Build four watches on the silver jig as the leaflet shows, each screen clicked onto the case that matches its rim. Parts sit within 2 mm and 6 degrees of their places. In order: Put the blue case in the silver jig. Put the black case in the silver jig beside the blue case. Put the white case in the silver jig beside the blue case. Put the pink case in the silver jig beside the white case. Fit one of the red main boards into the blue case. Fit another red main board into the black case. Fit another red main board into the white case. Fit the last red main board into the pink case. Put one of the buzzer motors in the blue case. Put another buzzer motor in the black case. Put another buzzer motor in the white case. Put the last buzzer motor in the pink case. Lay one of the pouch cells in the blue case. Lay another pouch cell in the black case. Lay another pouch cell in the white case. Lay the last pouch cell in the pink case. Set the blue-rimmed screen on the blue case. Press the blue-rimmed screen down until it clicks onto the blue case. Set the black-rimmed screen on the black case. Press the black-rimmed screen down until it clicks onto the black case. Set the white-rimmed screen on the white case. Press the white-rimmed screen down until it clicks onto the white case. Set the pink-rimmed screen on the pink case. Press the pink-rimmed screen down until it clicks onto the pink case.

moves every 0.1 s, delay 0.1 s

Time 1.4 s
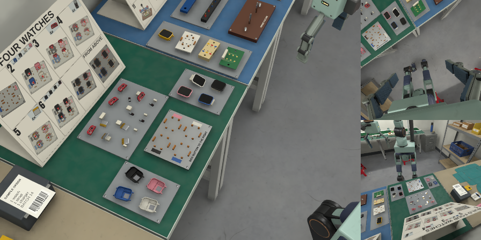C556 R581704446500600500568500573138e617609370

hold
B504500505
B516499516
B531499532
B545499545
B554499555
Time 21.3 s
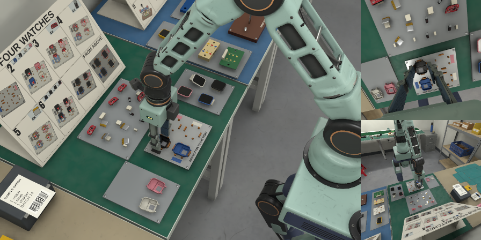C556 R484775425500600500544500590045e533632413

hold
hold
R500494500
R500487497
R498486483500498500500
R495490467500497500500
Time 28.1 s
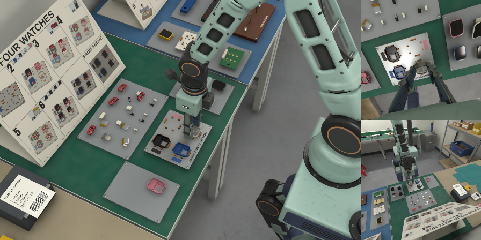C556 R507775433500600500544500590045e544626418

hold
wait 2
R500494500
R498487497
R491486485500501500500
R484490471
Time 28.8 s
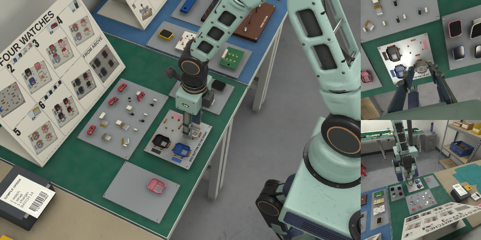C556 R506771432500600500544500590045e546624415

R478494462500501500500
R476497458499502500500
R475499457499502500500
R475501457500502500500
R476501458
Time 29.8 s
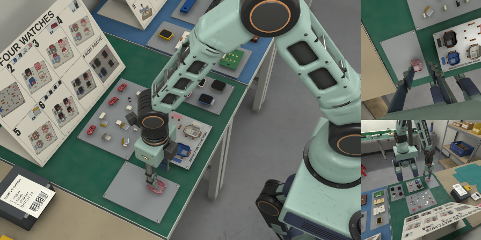C556 R483770393501600500548499588045e532627394

R499506498
hold
R500500500
hold
hold
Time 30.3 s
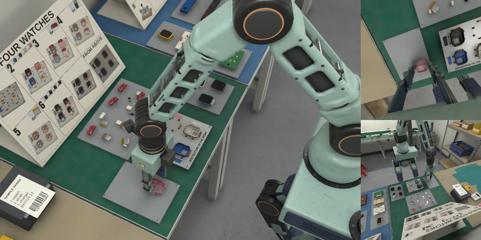C556 R482773390500600500549500587045e530629393

hold
R500503501
R500506500
R500507500
R500507500
hold
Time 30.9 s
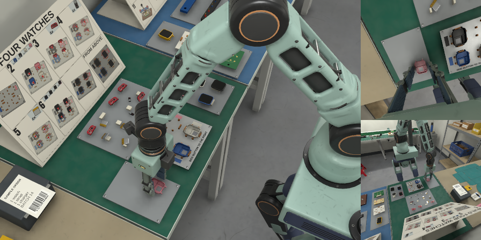C556 R482776390500600500549500587045e528631393

hold
hold
R500500500
R500500500499500500486
hold
R500500500500500500500
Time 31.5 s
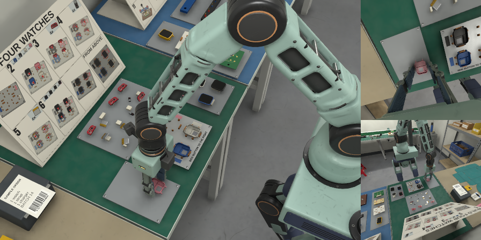C556 R482776390500600499549501587038e528631393

hold
hold
hold
R500493501
R501487504
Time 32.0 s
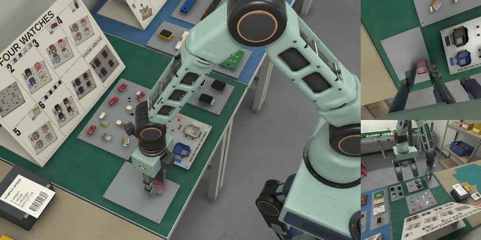C556 R482775390500600500549500587035e529630393

R504484517
R507487531500499500500
R509491543500498500500
R510496548
R510499549500499499500
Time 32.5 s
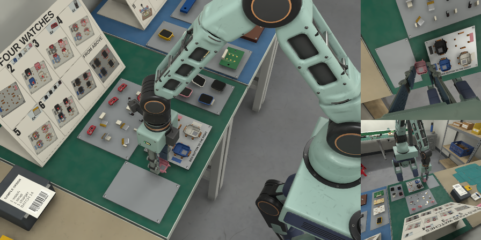C556 R486769408499600500548501588035e536626402

R510500550500498499500
R511501551e509504529
R510501549501499500500e509504527
R509502542501499500500
R507504535501499500500
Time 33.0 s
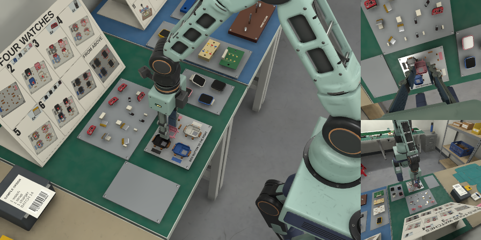C556 R491769434500600499545501589035e540629417

R505506523
R502508511
R500506503
hold
R500500499500499500500
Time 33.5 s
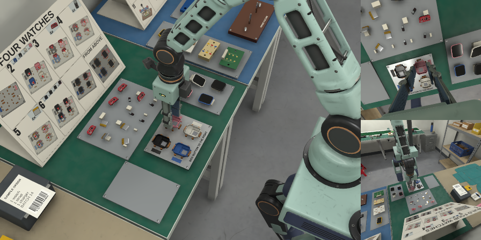C556 R492772440500600500545500589035e540631421

hold
hold
R500502500
R500505500
R500506500
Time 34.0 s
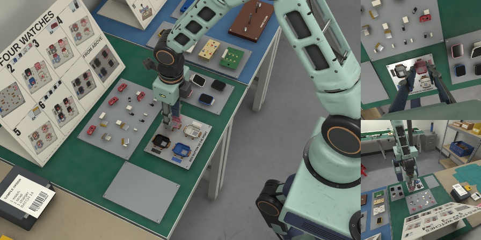C556 R492773440500600500544500590035e539631421

R500506500
hold
R500501500
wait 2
R500500500500500500510
hold
